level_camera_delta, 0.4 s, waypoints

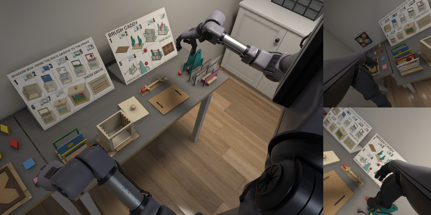R 160 753 952, -1 100 1, -83 -1 56, 57, tips 15 11 124, 24 82 126, 5 83 125, -11 40 67, -27 37 60. L -259 738 272, 0 100 0, 86 0 -51, 96, tips 15 12 123, 26 -105 124, 5 -106 125, -16 -106 122, -40 -102 103. Base. Camera 1828, 4 79 61, 100 -5 0

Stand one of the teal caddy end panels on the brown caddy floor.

R521517550502508502469t500516500i498483500m500484500r500500500l500500500 L500500500
